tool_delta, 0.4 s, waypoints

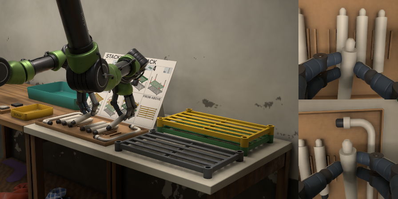R -96 461 1743, 4 99 14, 79 6 -61, 14, tips 0 -14 143, 12 17 146, -12 16 146. L -229 463 1784, 17 98 9, 70 -6 -71, 13, tips 0 15 143, 12 -16 145, -12 -16 145. Base. Camera 541, 0 22 97, 100 -1 0

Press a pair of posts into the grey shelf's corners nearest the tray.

R514540472512551485487t500529483i500473487m500473487 L445591467486551514487t500471483i500525488m500525488 B500500500
